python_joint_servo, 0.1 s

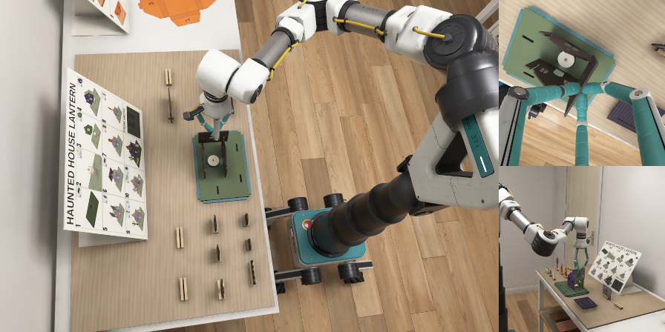R joints 35 50 -45 118 62 -101 142, 486 -264 157, 0 4 -100, -2 -100 -4, 0, tips 0 -8 199, 5 3 198, -5 3 198. Torso joints 504. Base. Camera 573 191 1174, -16 -31 -94, -98 13 12
arm.servo_j([0.616, 0.881, -0.787, 2.061, 1.085, -1.758, 2.483])
arm.gripper.move(0.000)
arm.move_thumb(0.000, -0.008, 0.199)
arm.move_index(0.005, 0.003, 0.198)
arm.move_middle(-0.005, 0.003, 0.198)
torso.move(0.504)
base.move(0.000, 0.000, 0.000)

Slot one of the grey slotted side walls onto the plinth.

arm.servo_j([0.607, 0.879, -0.793, 2.052, 1.071, -1.744, 2.476])
arm.gripper.move(0.004)
arm.move_thumb(0.000, 0.008, 0.194)
arm.move_index(-0.002, -0.008, 0.194)
arm.move_middle(0.001, -0.008, 0.194)
